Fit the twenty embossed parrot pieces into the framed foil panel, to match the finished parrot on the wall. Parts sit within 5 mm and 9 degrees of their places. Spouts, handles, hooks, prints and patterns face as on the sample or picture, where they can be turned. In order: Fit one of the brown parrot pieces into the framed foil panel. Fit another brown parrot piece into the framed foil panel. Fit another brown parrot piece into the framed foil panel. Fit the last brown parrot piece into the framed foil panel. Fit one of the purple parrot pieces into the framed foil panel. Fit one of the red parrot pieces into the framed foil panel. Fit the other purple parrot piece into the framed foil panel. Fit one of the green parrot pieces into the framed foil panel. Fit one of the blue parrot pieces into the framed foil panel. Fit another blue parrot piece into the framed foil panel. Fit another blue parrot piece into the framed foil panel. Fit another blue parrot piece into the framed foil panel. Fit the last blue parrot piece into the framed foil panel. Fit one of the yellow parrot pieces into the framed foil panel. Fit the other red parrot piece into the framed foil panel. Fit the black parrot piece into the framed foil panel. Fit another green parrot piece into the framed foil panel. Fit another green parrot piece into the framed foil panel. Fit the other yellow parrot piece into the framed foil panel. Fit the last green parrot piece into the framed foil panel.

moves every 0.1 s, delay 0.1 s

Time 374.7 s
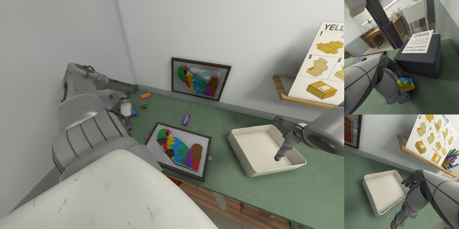C547 R602603306500600500576500564104t509490633i525612635m507613635r489613631e637551220 L418674390489599496470500595051t513483634i525416636m507416635r489457571e412566355 E550547

Lt501496500i500506500m500505500
L500499498t500500499i500501500m500501500
Lt500495499i500502499m500502499r500500499
Lt501490498i500504499m500504498r500500497
Lt501491499
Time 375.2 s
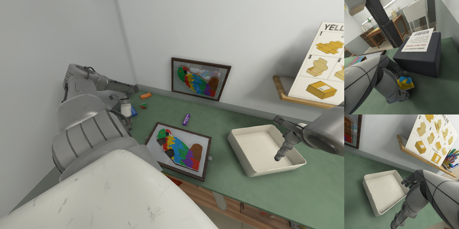C547 R602603306500600500576500564104t509490633i525612635m507613635r489613631e637551220 L418675390489599497469500595039t514478634i526423636m507423635r489457571e412566355 E550547

L500498498t501491499i499504499m500504499r500500497
L500493498t501491499r500500497
L500487498t501491499r500500497
L504483498500498500500t501491498r500500497
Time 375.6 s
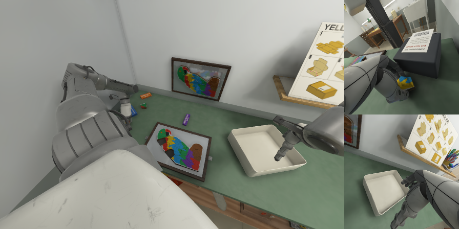C547 R602603305500600500576500564104t509490633i525612635m507613635r489613631e637551220 L418674390489599497469500595038t514477634i526424635m507423635r489457567e411565355 E550547

L511481497500496500500
L522482495500494500500t501492499r500499497
L533483492500490500500e503484504
L546485489500486500500
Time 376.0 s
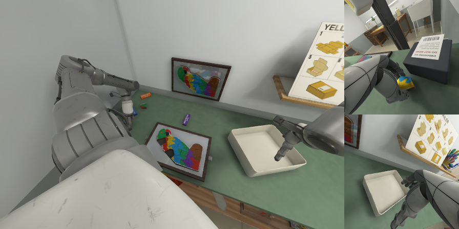C547 R602603306500600500576500564104t509490633i525612635m507613635r489613631e637551220 L425667389489599496462499593038t514477634i525423635m507423635r489456563e410558355 E550547

L556487486499483500500t501492499r500499498
L562489482499481499500
L564491479500480499500
L564492476500479499500t500491499r500499499
